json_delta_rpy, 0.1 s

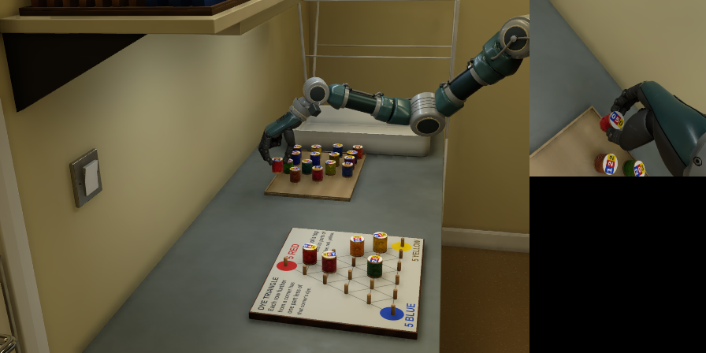R 404 -694 93, 4 -4 -100, 78 -63 5, 25, tips 15 26 124, 23 66 125, 6 67 125, -10 40 61, -21 40 55. Base. Camera 1589 512 708, -64 -68 -37, -72 69 -4

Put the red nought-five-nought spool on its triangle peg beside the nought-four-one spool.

{"arm": {"position": {"x": 14.4, "y": 15.8, "z": 5.6}, "rotation": {"roll": -0.2, "pitch": 0.0, "yaw": 1.5}, "grip": 0.10, "ring": {"ring_x": 0.0, "ring_y": 0.0, "ring_z": -0.9}, "little": {"little_x": -0.5, "little_y": -0.2, "little_z": -1.5}}}
